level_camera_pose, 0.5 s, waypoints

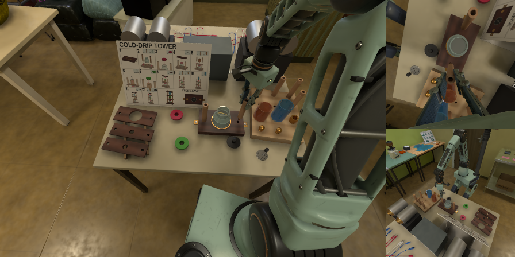R 211 529 438, 0 100 0, -52 0 85, 21. Base. Camera 696, 0 86 51, 100 0 0
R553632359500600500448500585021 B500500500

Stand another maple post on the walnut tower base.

R552635359500600500448500585000
